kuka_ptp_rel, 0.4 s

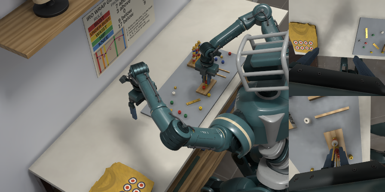R joints 123 31 -124 110 -68 67 -32, 418 -125 861, 1 0 -100, -99 -15 -1, 16. L joints -14 130 34 95 131 -99 26, 390 342 1087, 0 0 -100, 0 -100 0, 110. Torso joints 264. Base. Camera -439 1055 2289, 52 -46 -72, -73 -68 -10

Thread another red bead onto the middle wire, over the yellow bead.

R: PTP_REL {A1 -0.01, A2 -0.01, A3 -0.01, A4 0.03, A5 -0.02, A6 -0.03, A7 0.05}
R: GRIP(30.7)
